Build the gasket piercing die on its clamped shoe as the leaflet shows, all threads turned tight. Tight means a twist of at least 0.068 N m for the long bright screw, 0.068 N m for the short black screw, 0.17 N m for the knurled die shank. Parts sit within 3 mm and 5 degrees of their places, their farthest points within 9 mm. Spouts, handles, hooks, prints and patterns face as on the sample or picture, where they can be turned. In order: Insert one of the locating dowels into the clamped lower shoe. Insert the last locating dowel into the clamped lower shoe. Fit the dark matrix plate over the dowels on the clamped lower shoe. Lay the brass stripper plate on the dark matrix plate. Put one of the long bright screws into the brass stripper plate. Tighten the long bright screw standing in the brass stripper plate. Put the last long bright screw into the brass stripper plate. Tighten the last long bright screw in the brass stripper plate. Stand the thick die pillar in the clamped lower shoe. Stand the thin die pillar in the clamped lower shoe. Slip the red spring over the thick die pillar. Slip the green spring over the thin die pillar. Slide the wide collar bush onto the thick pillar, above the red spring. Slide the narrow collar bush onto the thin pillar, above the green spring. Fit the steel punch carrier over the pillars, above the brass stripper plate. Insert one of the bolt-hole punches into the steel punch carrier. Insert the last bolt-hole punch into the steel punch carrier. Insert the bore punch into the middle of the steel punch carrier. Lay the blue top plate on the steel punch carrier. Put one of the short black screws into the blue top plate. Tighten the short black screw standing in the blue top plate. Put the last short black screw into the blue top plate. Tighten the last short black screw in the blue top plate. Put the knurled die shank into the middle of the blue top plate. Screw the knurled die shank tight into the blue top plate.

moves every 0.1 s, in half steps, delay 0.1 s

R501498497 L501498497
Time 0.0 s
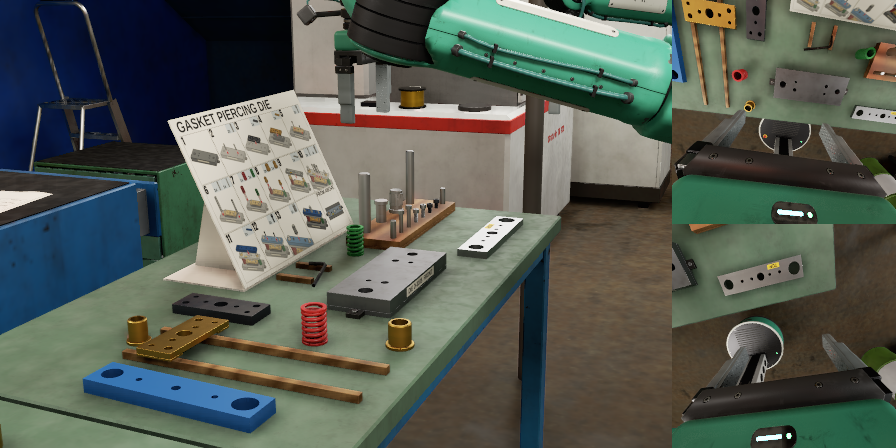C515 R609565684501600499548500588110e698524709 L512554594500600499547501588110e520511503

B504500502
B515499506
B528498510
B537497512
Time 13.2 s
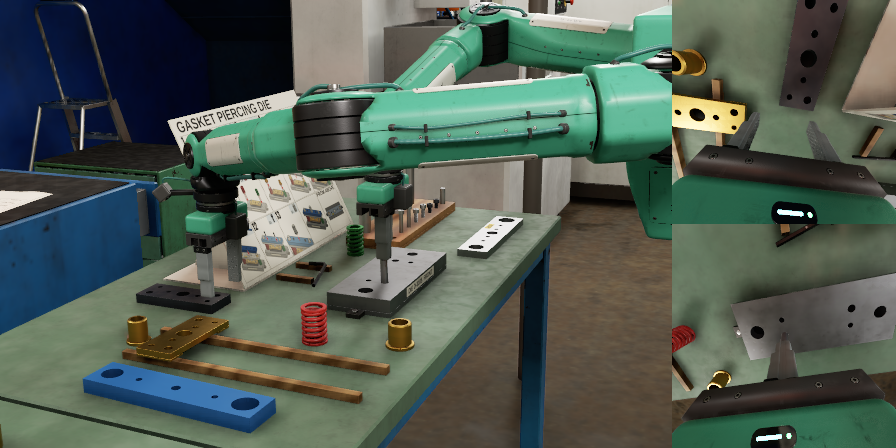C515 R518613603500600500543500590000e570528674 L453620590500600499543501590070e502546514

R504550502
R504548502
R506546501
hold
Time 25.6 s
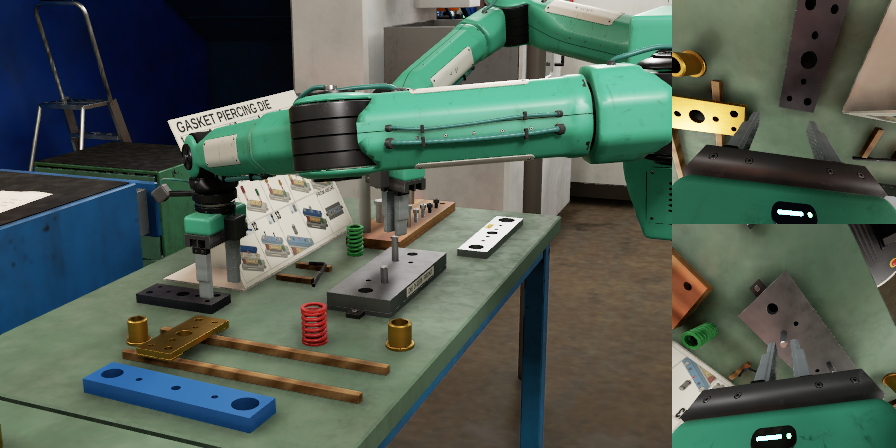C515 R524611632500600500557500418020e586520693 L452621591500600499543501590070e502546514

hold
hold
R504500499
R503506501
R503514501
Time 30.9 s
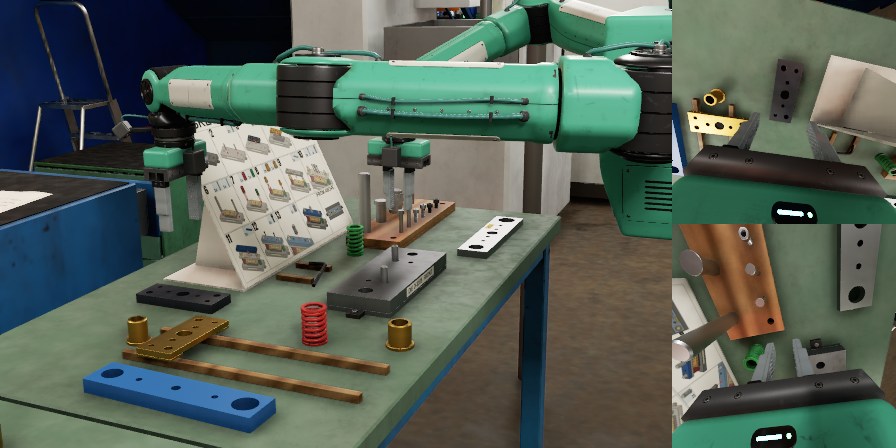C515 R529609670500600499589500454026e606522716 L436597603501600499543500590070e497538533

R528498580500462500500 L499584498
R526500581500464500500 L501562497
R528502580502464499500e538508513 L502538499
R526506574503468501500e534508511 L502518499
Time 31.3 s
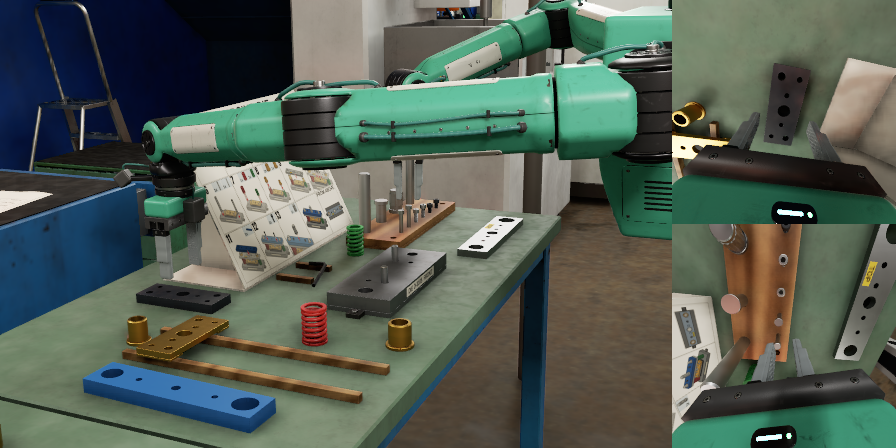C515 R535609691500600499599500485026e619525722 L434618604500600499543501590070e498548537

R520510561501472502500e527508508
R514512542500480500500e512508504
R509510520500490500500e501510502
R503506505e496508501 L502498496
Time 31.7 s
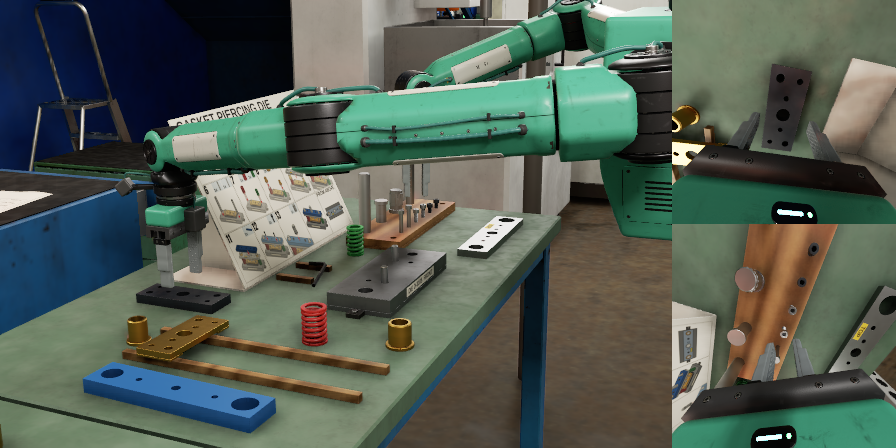C515 R540612705500600499600500506026e627526724 L434621605500600499543501590070e498549538

hold
R501498497
hold
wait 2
R499496496
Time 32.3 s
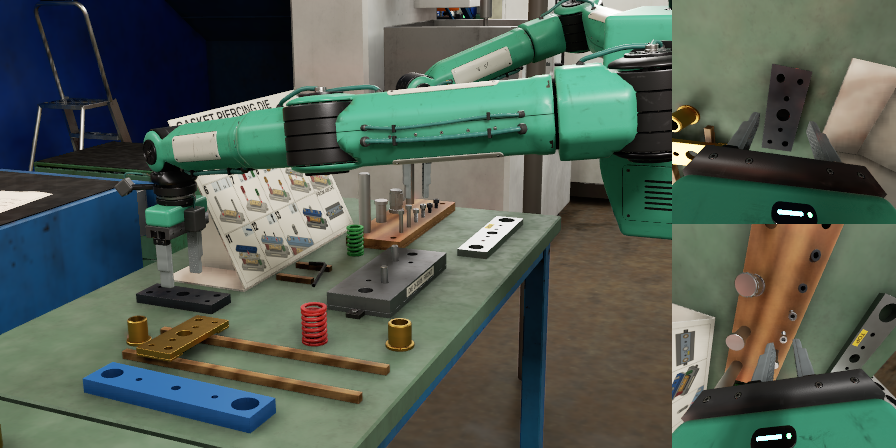C515 R540613706500600499600500507026e628527724 L434621604500600499543501590070e498549538

L504498495
R499498496
hold
hold
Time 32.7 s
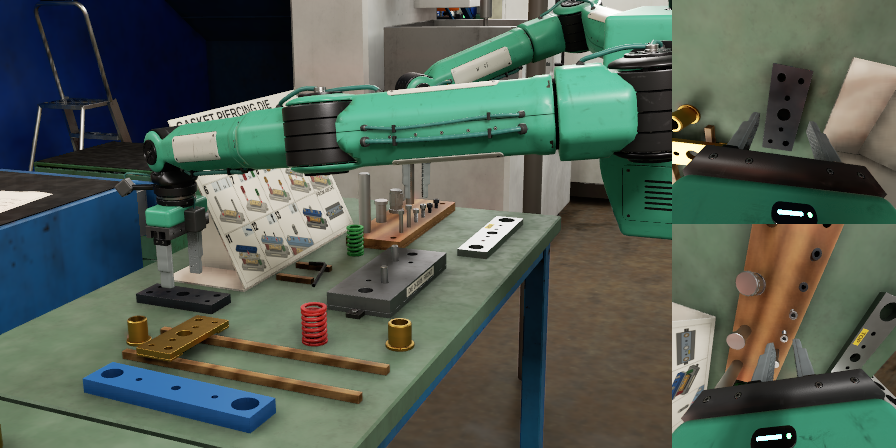C515 R540613706500600499600500507026e627527724 L435621604500600499543501590070e498549537

hold
L502512499
L501526497
L502532496
L502528496
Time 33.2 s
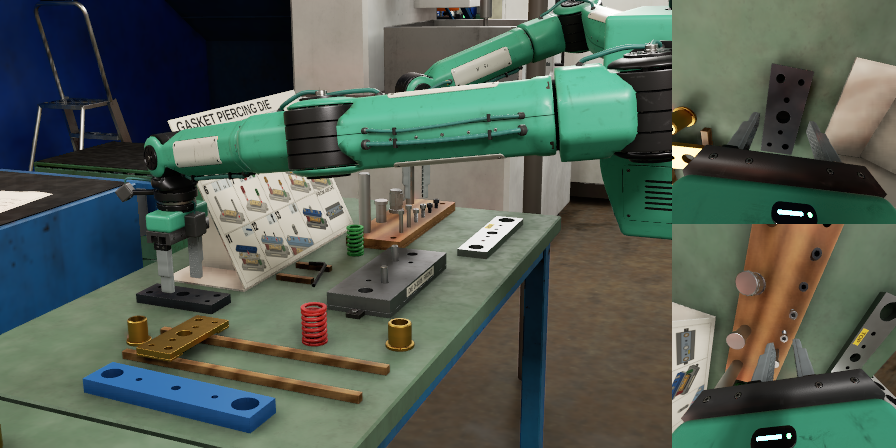C515 R540613706500600499600500507026e627527724 L435624604500600499543501590070e498551538

L502522496
L502514496
L502506499
hold
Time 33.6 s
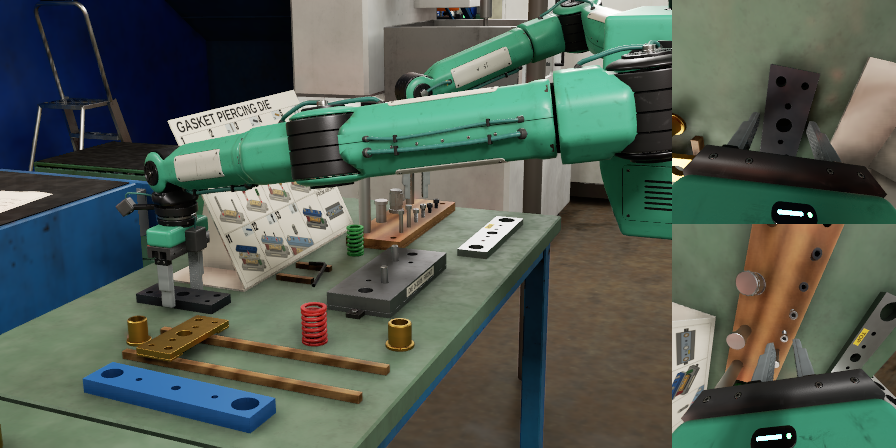C515 R540613706500600499600500507026e627527724 L434629604500600499543501590070e499554540

hold
L502496496500500500460
L502498496500500500460
L503498498500500500460
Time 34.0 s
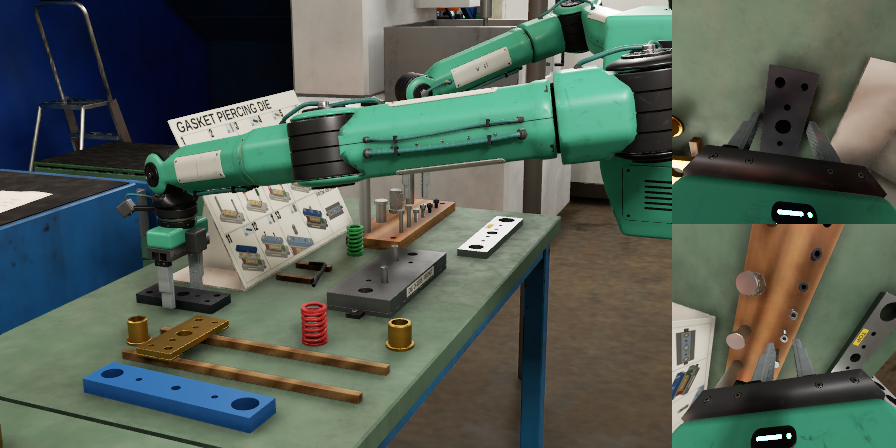C515 R540613706500600499600500507026e627527724 L434630604500600499543501590068e499554540

L503498498501500502490
L503498498501500502490
L503498498500500500490
hold
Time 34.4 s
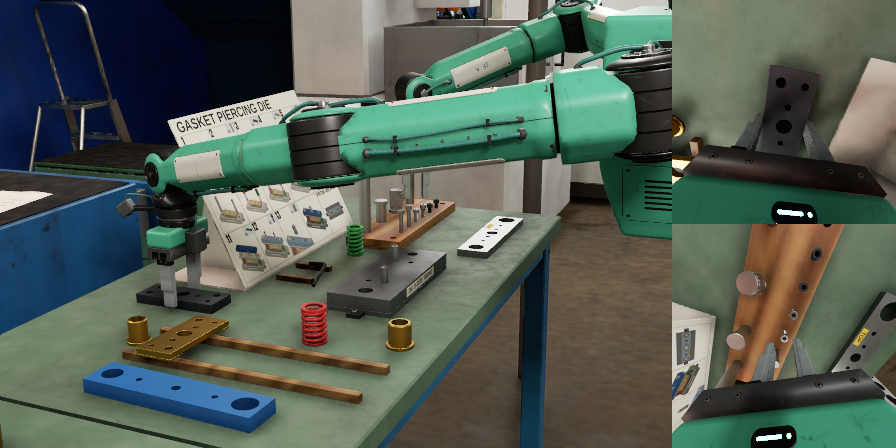C515 R540613706500600499600500507026e627527724 L434629604500600499543501590058e499554540

hold
hold
hold
L503474498
L503448498
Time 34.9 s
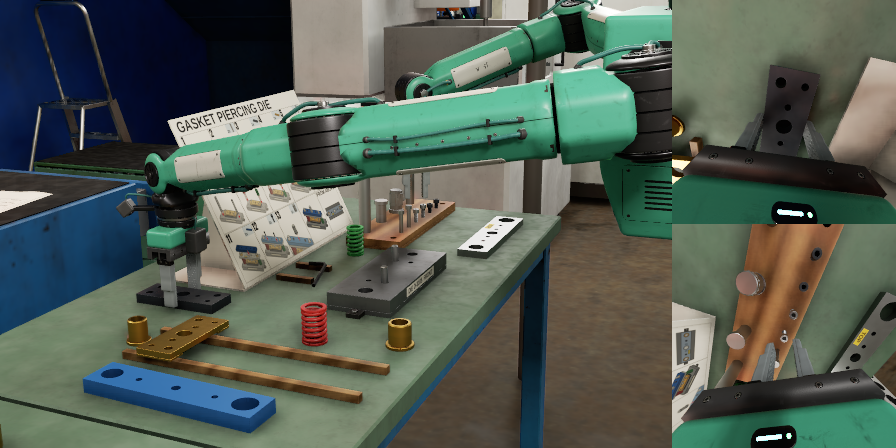C515 R540613706500600499600500507026e627527724 L434629604500600499543501590058e499554540

L502410496
L504380495
L502368496
L503374498
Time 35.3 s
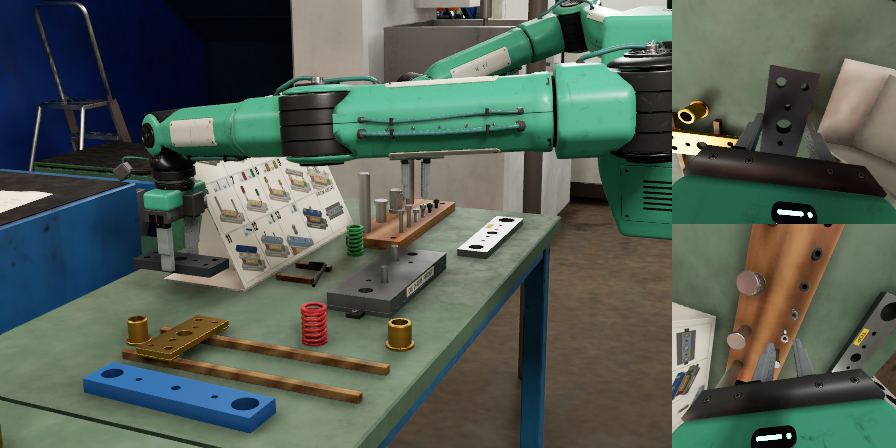C515 R540613706500600499600500507026e627527724 L434610604500600499543501590058e497545536

L503380498
L504380499
L524390500501490502500
L548408504501476502500
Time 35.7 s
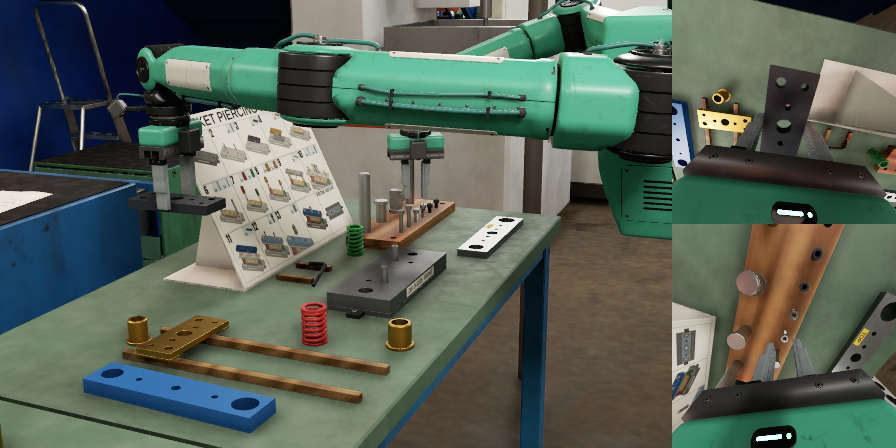C515 R540613706500600499600500507026e627527724 L435586604500600499542501591058e497533535

L571444505500464500500e500468471
L586478510500458500500e499480467
L592504511502454499500e496496469
L593516512502452499500e498500475
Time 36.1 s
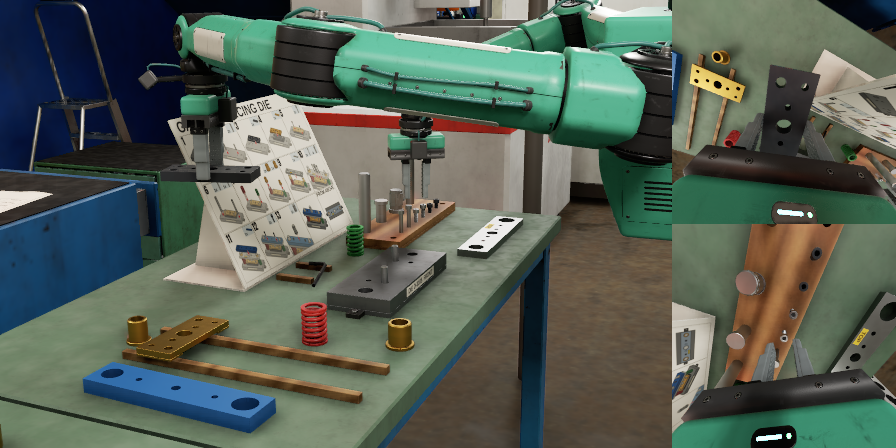C515 R540613706500600499600500507026e627527724 L451578607499600499515501599058e497525526

L594526511501454497500
L594528511501454497500
R503496498 L594532511500452500500
L593536512500452500500
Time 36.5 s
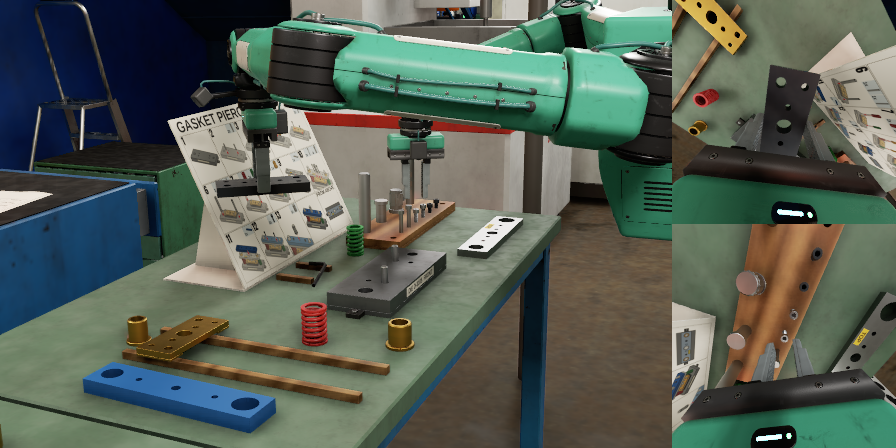C515 R540613706500600499600500507026e627527724 L472585610500600499478501598058e496525520

L593540512502454499500
L594542511502454499500
L594542511502454499500
L593542512502454499500e500512522
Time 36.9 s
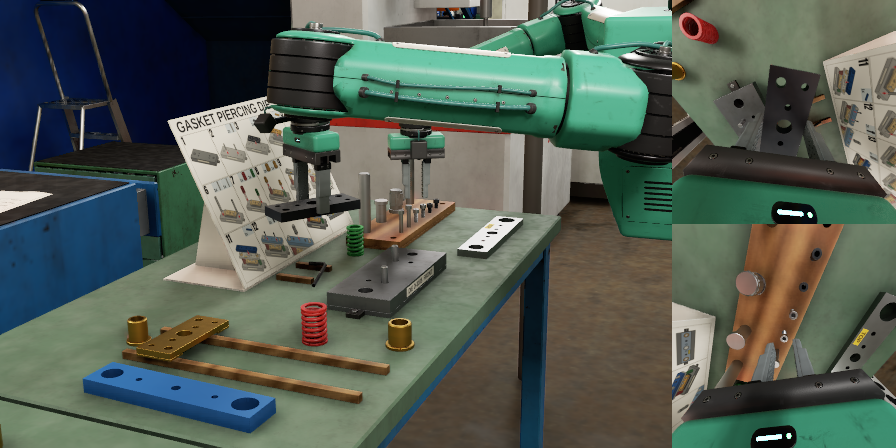C515 R540613706500600499600500507026e627527724 L489594612500600499448501586058e496528520

L592542511501454497500e501512526
L592542511501454497500
L583536509500458500500
L572530507500464500500
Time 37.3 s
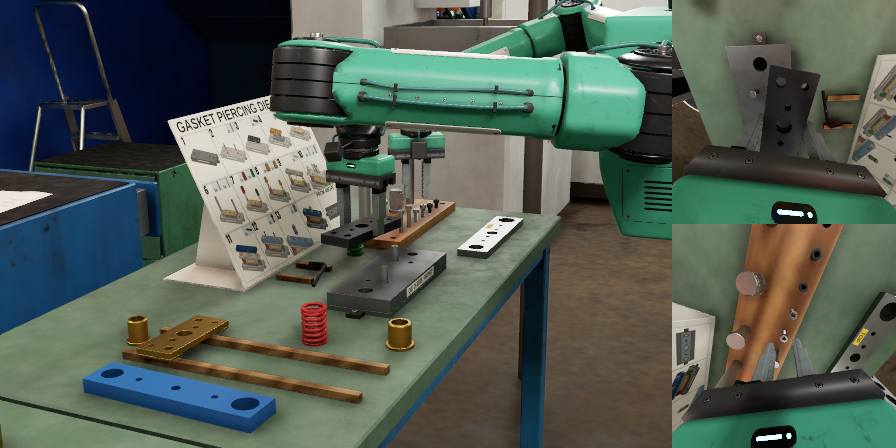C515 R540613706500600499600500507026e627527724 L512607615501600500419501559058e496531525

L551518504502474499500
L530506502502484499500
L513496498
L505492497500498500500
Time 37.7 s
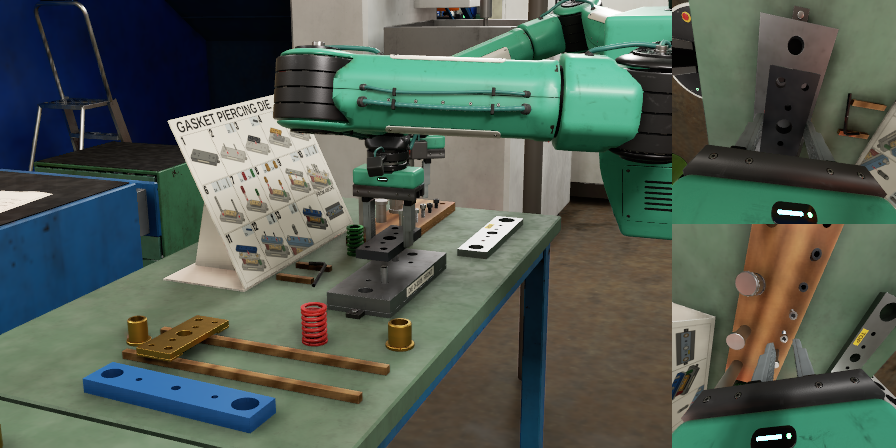C515 R540613706500600499600500507026e627527724 L521612617501600500410501544058e496534529

L501492497
hold
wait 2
L501502497498500501500
L499510498497500502500
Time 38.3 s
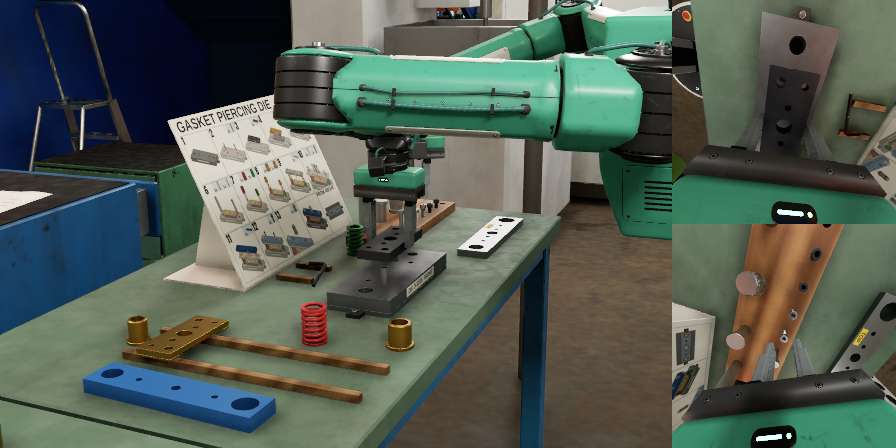C515 R540613706500600499600500507026e627527724 L521612617501600500410501543058e496534530

L499510498
L501506497
L502502496
L503500498
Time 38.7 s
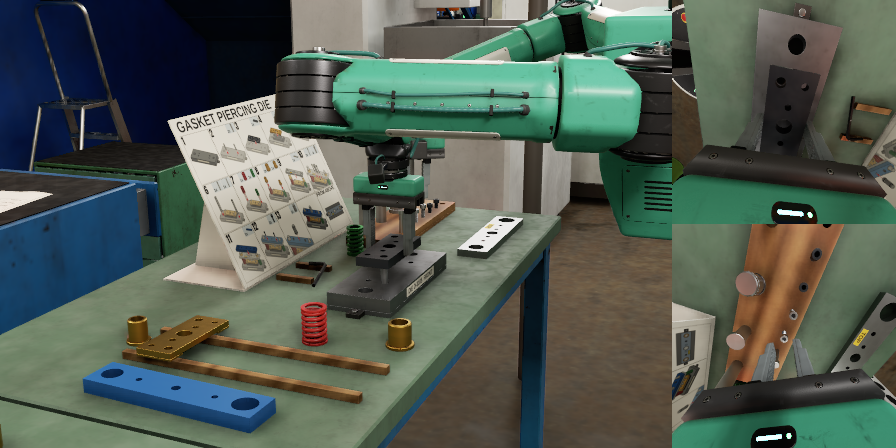C515 R540613706500600499600500507026e627527724 L521615617500600498410501543058e496536531

hold
L502494499
hold
hold
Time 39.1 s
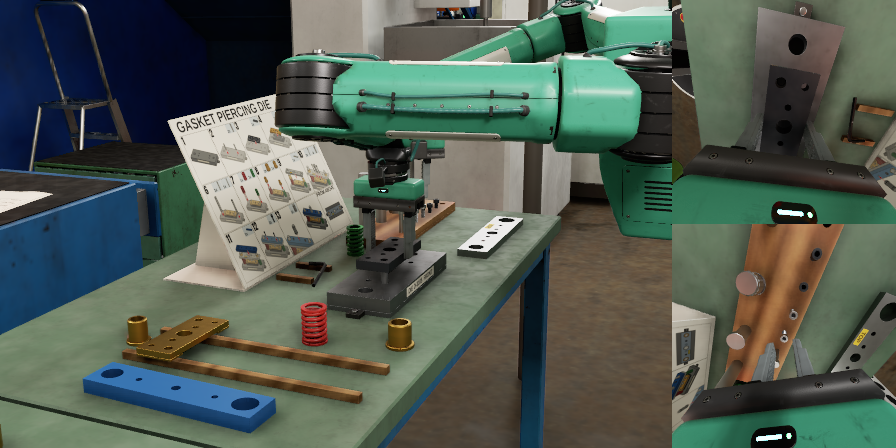C515 R540613706500600499600500507026e627527724 L521617617500600498410501543058e496537531

L503502498
L503514498
L503520498
L503520498
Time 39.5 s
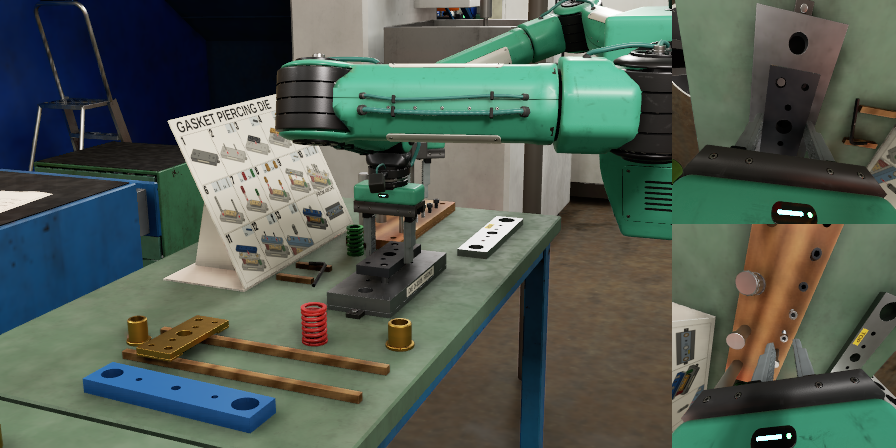C515 R540613706500600499600500507026e627527724 L521619617500600499410500543058e496538532

L503518498
L503514498
L503510498
hold
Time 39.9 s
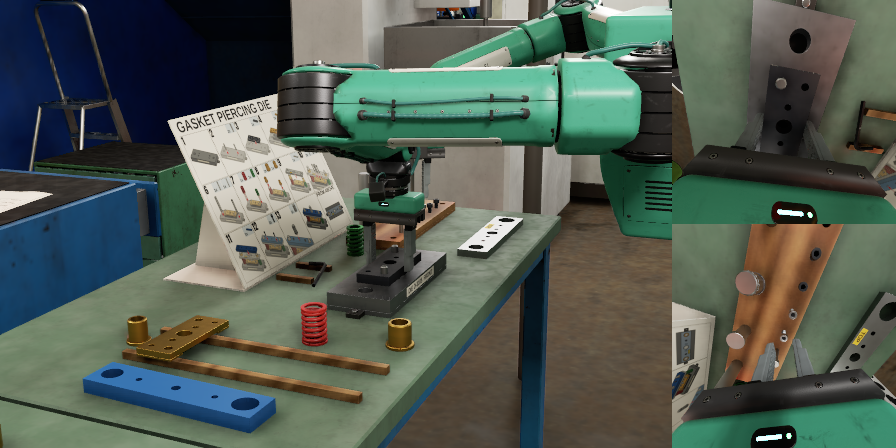C515 R540613706500600499600500507026e627527724 L521622617500600498410501543058e496540532

hold
L503502498
L503502498500500500510
L503500498
hold
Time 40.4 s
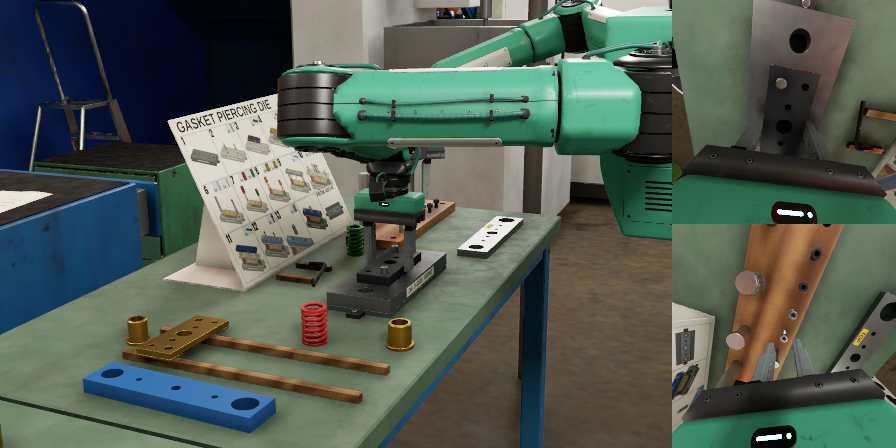C515 R540613706500600499600500507026e627527724 L521622617500600498410500543064e496540532

hold
L499496496
L499482496
L496464493
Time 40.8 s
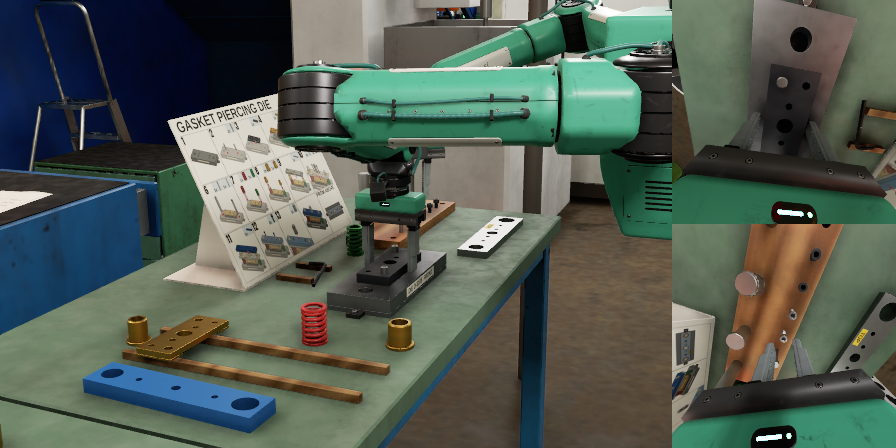C515 R540613706500600499600500507026e627527724 L521622617500600498410501543068e496540532

L475454478500500500503e497470473
L452452458
L433466444
L424482438
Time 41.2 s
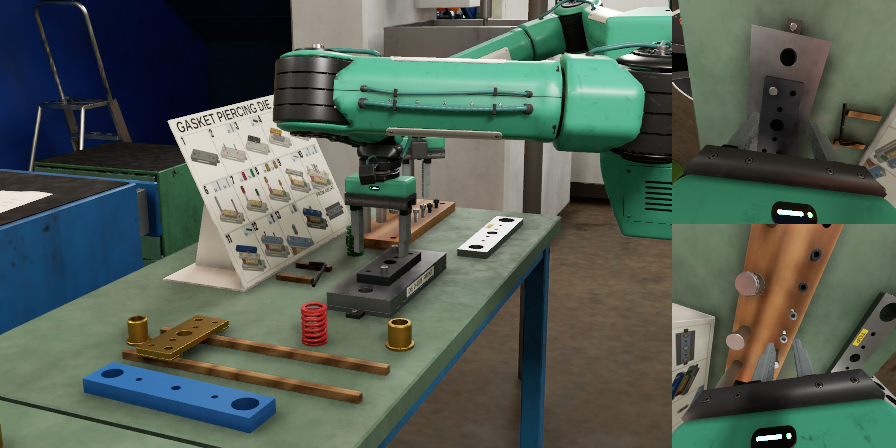C515 R540613706500600499600500507026e627527724 L516613612500600498410501543071e496534525

L419490437498500501500
L421494437
L420498436
L420500436e505496446
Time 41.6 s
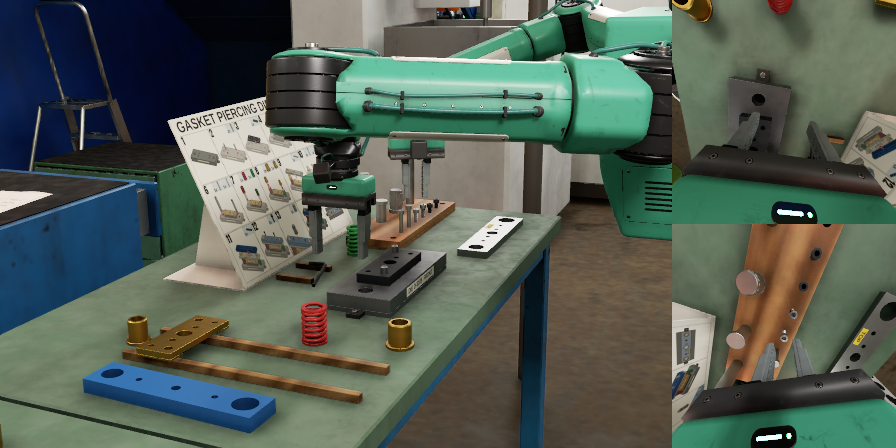C515 R540613706500600499600500507026e627527724 L498611599500600498410501543071e495533510

L423502436
L420504436499500503500
L422508434
L423508436498500501500
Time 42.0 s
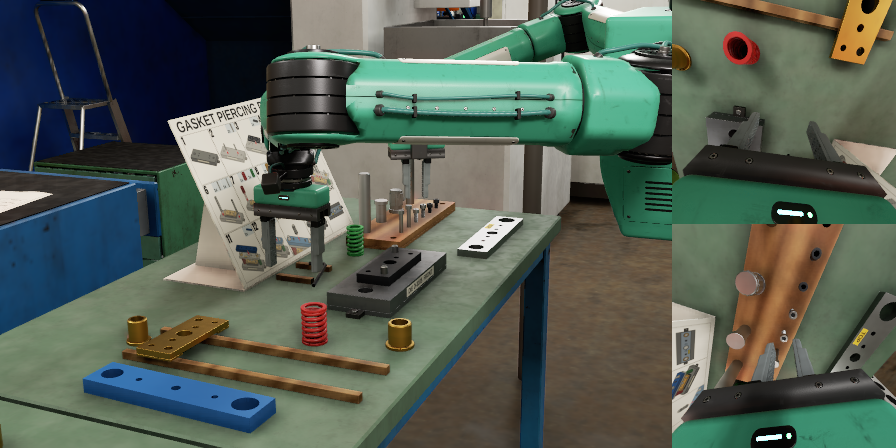C515 R540613706500600499600500507026e627527724 L482611587500600498410501543071e496533497

L423508439
L423510439
L421514437
L424516438498500501500e502510492
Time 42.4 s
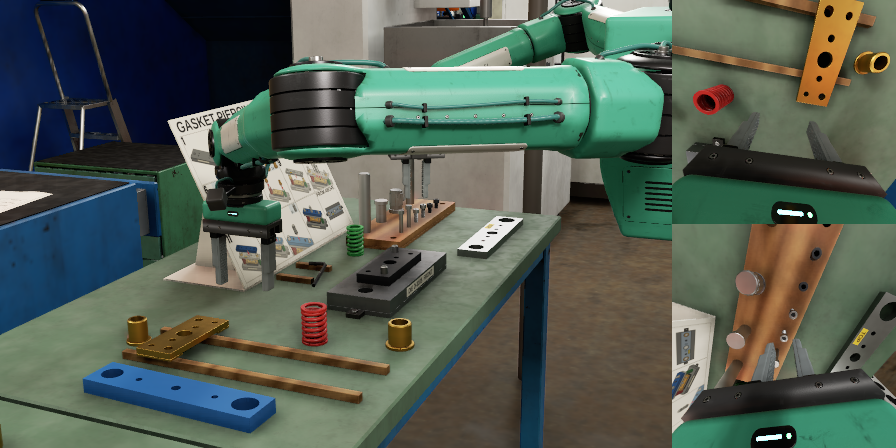C515 R540613706500600499600500507026e627527724 L462614571499600497410501544071e498536489

L433516444e501506497
L443514454
L462510468
L478506481
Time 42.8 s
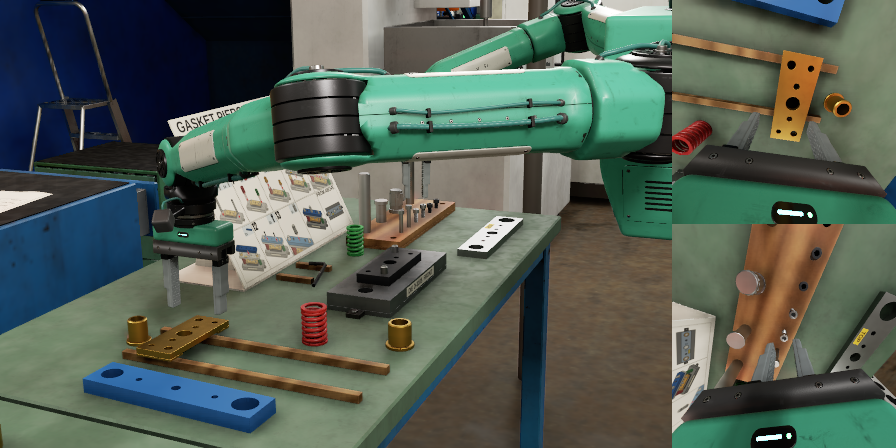C515 R540613706500600500600500507026e627527724 L447618559499600497410501544071e499538487

L492502491
hold
hold
L502498499
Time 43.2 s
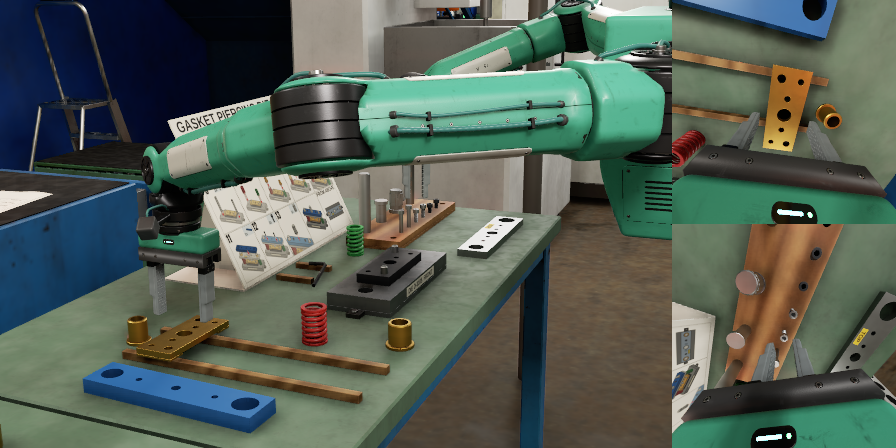C515 R540613706500600499600500507026e627527724 L444619557499600496410501544071e499539487

hold
L501500502
hold
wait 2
L502512499
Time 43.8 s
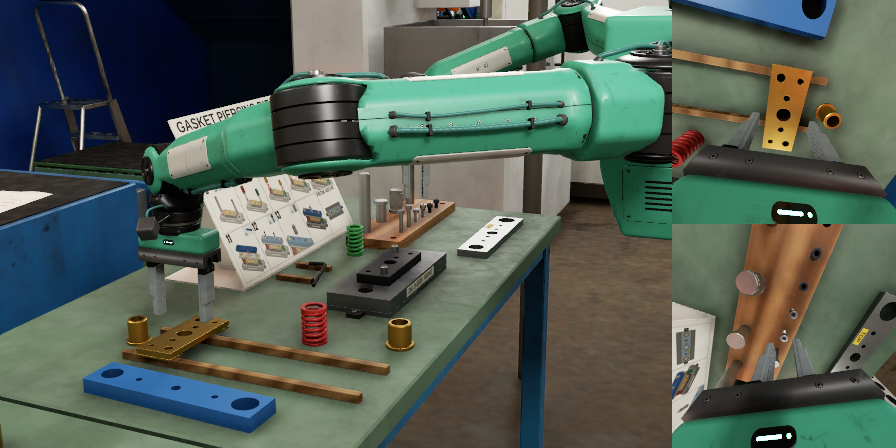C515 R540613706500600499600500507026e627527724 L443619557499600496410501544071e498539487

L502526499
L501530497
L501528497
L501522497
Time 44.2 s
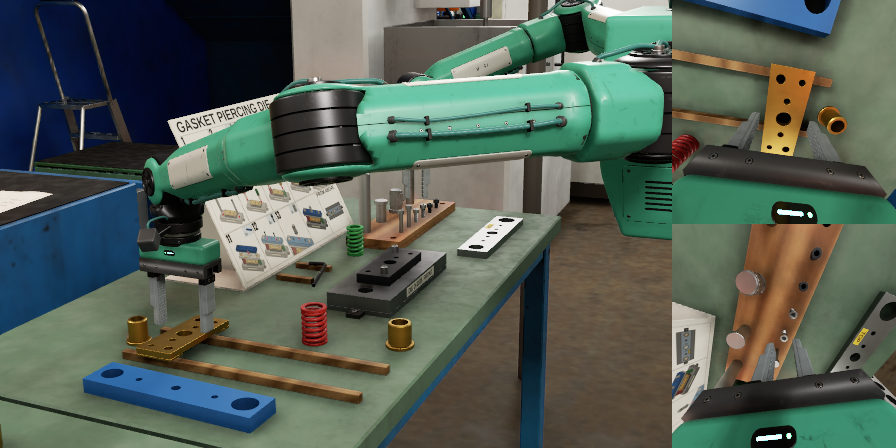C515 R540613706500600499600500507026e627527724 L443624557499600496410501544071e498541488

L502514499
hold
hold
L502498499500500500460
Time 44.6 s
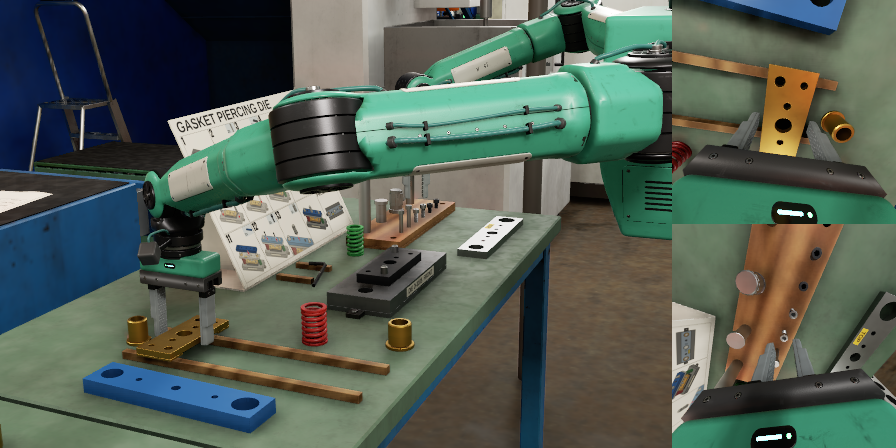C515 R540613706500600499600500507026e627527724 L443628557499600496410501544071e498543489

L502498499500500500460
L502500499500500500460
L502498499500498500490
L502498499500498500490
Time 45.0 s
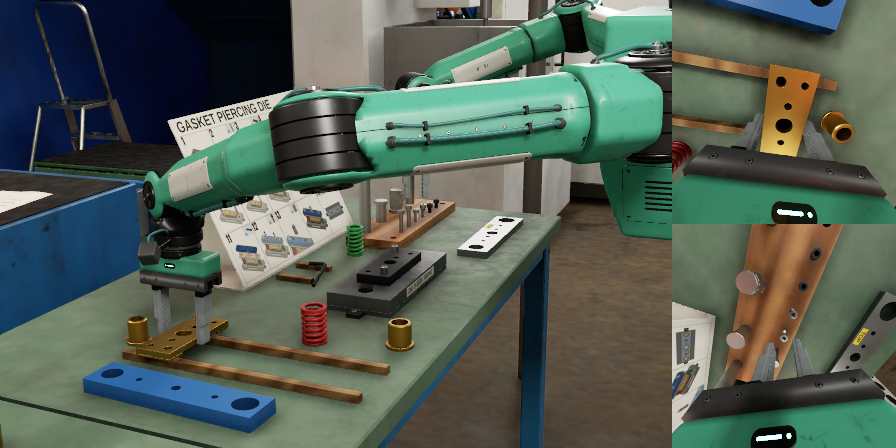C515 R540613706500600499600500507026e627527724 L443628557499600496410501544058e498543489

L502498499500500500490
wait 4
L503488498
L507474500
L524452518
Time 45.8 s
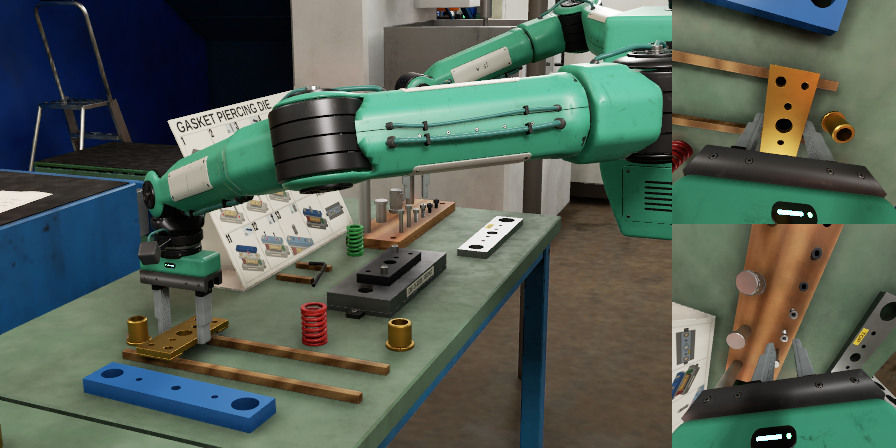C515 R540613706500600499600500507026e627527724 L443628557499600496410501543058e498543488

L549440537
L566442552
L575456558
L580468562e493482526
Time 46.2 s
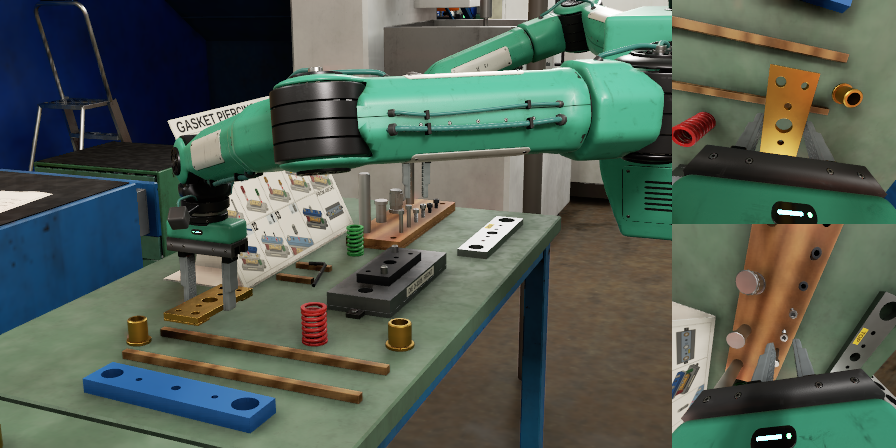C515 R540612706500600500600500507026e627527724 L452618564499600496410501543058e498538488

L583474562502500499500e492482532
L583476562e494488531
L583480562e492492539
L583480562502500499500e492494542
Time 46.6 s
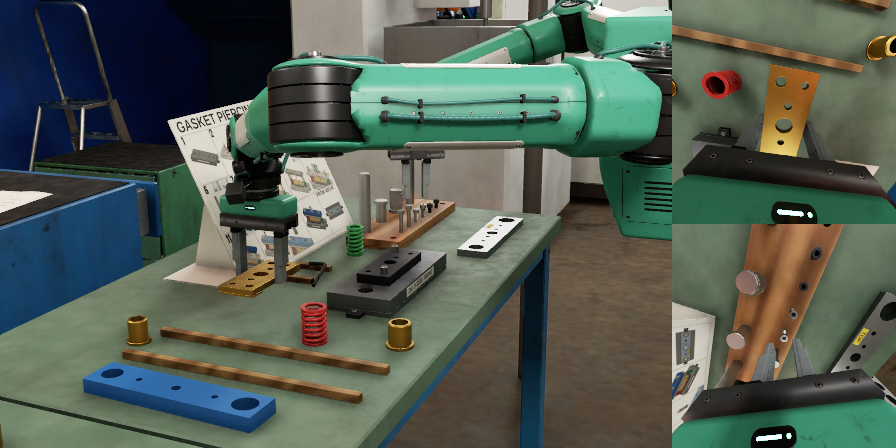C515 R540613706500600499600500507026e627527724 L472613579499600497410501543058e497534493

L584480564e492492549
L585488561e493494551
L582488561502502499500e494494559
L582488561
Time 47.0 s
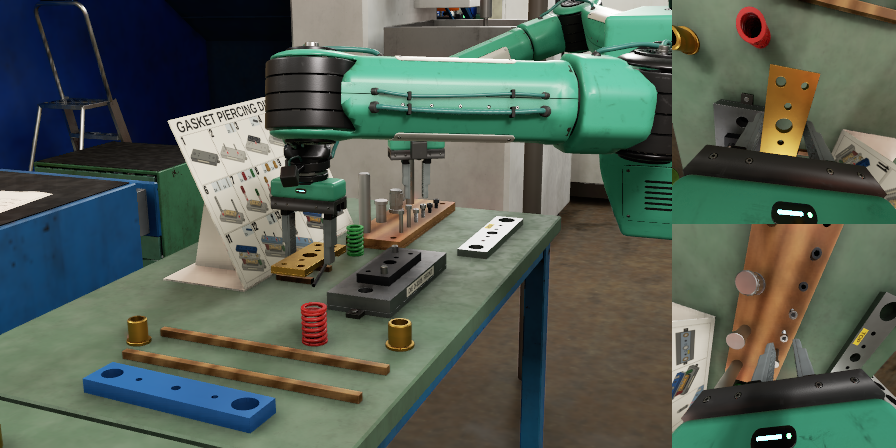C515 R540613706500600499600500507026e627527724 L491610594500600498410501543058e496533503

L583490562503500501500
L585494561
L582498561502500499500
L575502553
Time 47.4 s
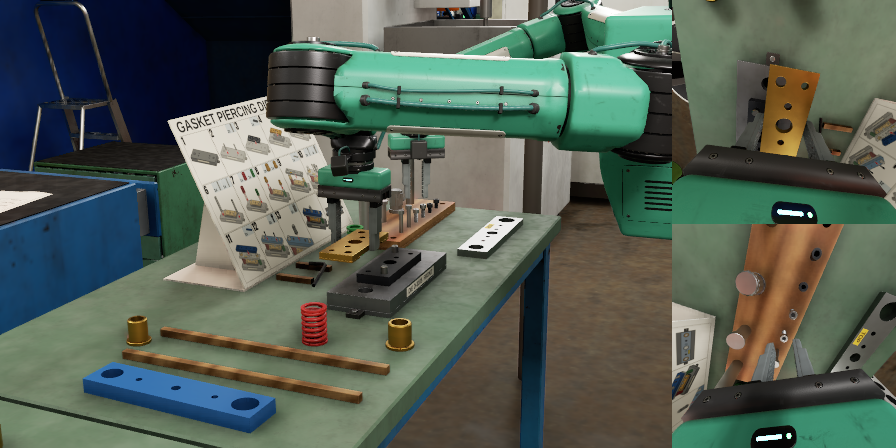C515 R540613706500600499600500507026e627527724 L509609608499600499410500543058e495532517

L562504545
L542506530
L524504515
L509500503
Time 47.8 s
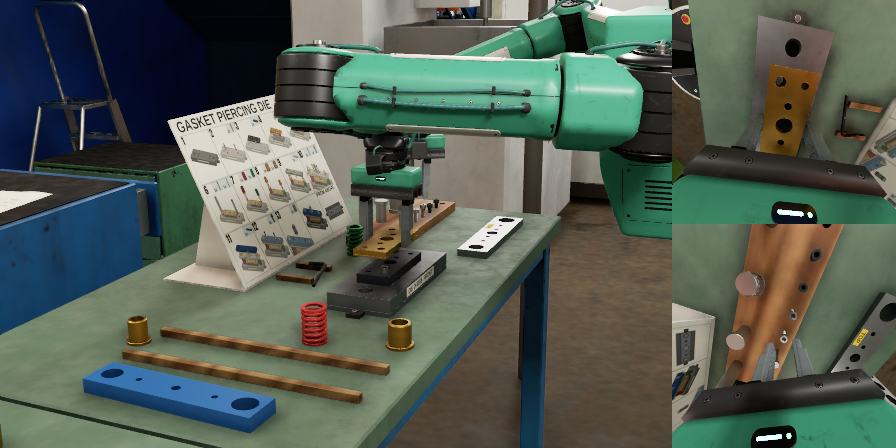C515 R540613706500600499600500507026e627527724 L521612617500600499410500543058e496534530

L503496498
hold
hold
hold
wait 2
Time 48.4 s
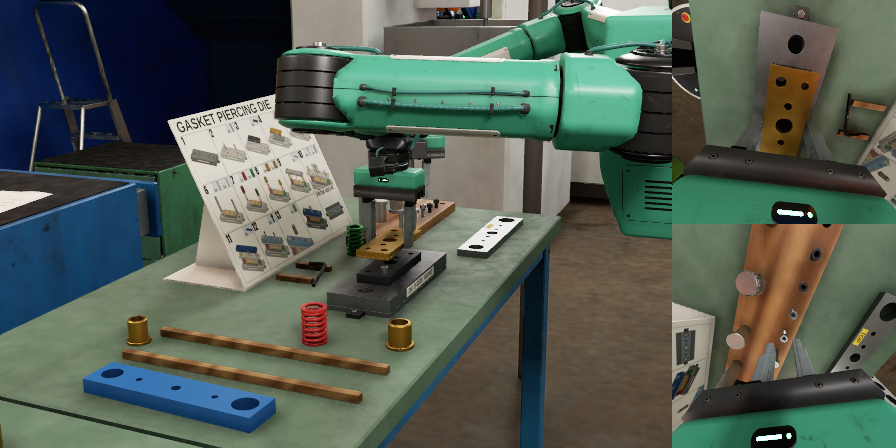C515 R540613706500600499600500507026e627527724 L521612617500600499410500543058e496534531

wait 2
L501504494502500499500e500504500
L501514494e500506500
L502514496
L501508497
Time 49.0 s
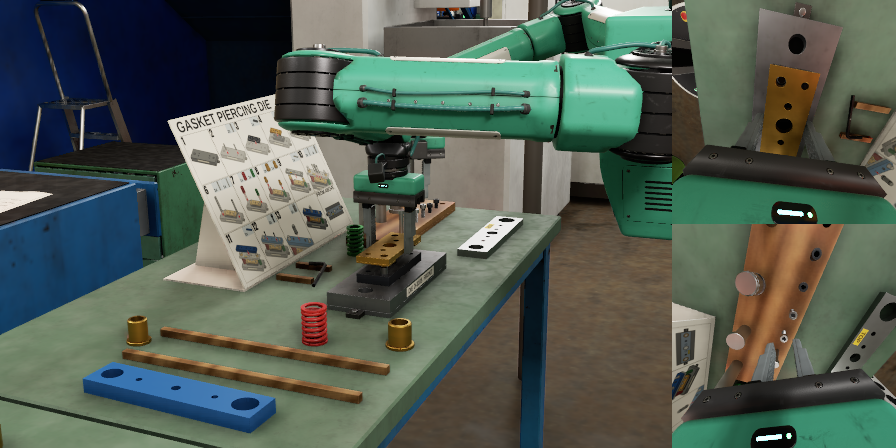C515 R540613706500600499600500507026e627527724 L521615617501600499410501543058e496535531

L501504497
L501504497
hold
hold
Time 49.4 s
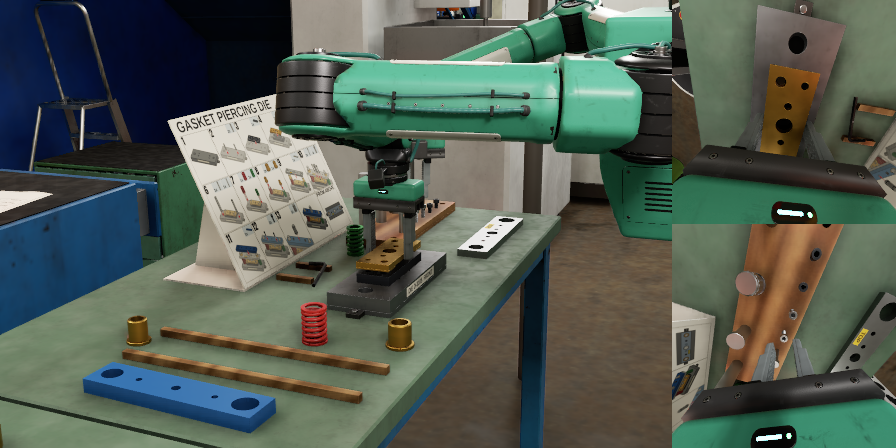C515 R540613706500600499600500507026e627527724 L521617617500600499410501543058e496536531

hold
L503504498
L503512498
L502514499
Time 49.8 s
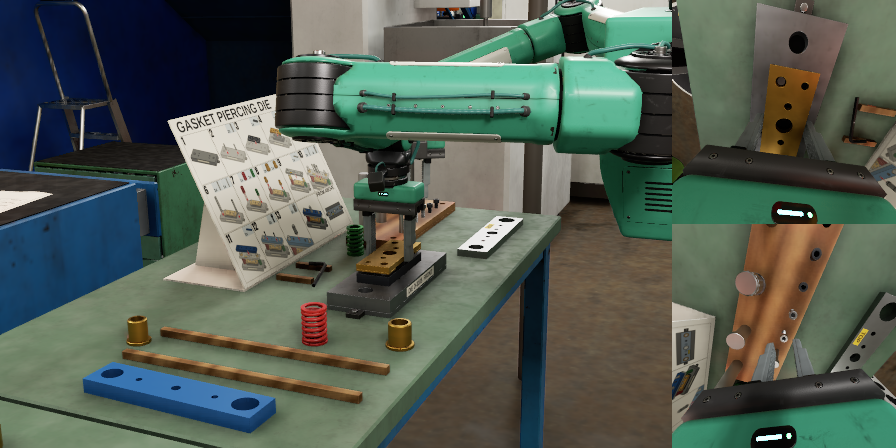C515 R540613706500600499600500507026e627527724 L521618617500600500410500543058e496537531

L502512499
hold
hold
L503512498
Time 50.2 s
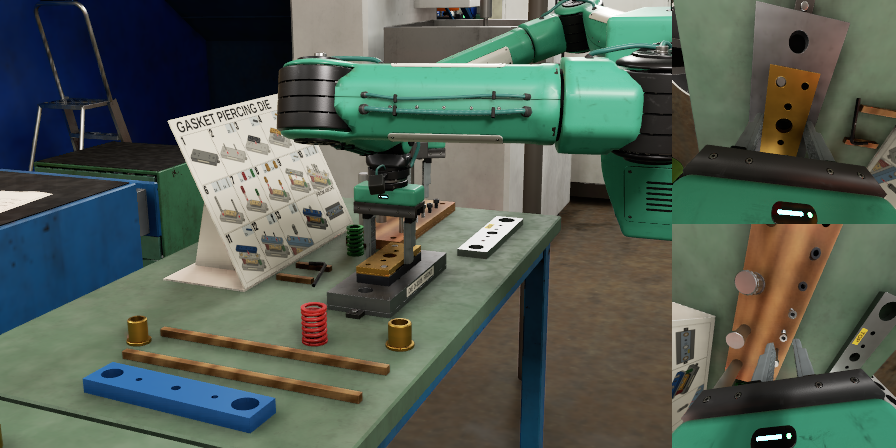C515 R540613706500600499600500507026e627527724 L521619617500600500410500543058e496538532

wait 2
L503504498
L503502498500500500510
L503500498
hold
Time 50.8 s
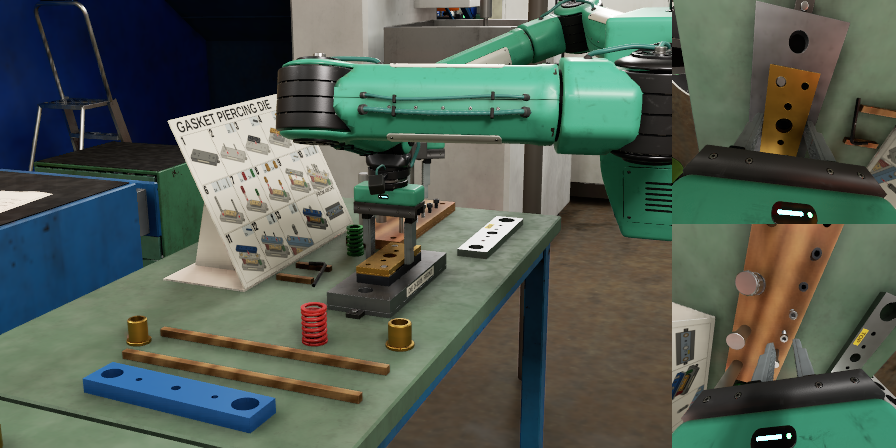C515 R540613706500600499600500507026e627527724 L521619617500600500410500543068e496538532

hold
R501498497 L499496496
R501510497502500499500 L501482497
R501524497 L498466494
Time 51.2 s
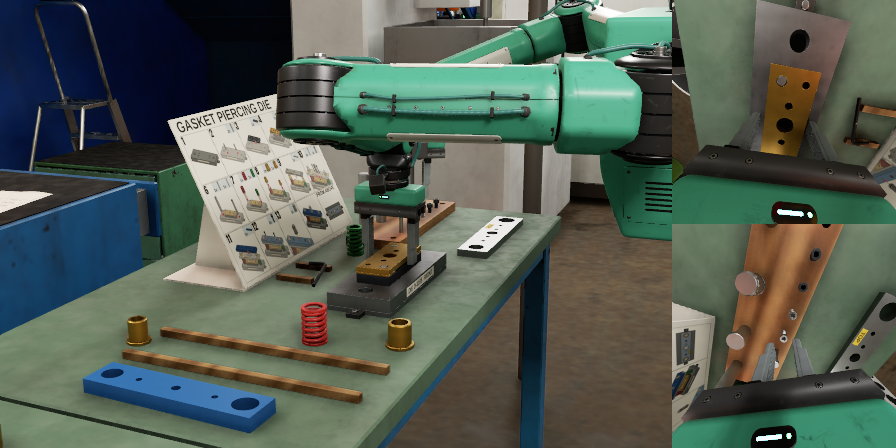C515 R540613706500600499600500507026e627527724 L521619617500600499410500543068e496538532

R502528499 L482454473
R502524499 L465448451
R502518496 L451456431
R499510496500500500474 L444468424e497482417
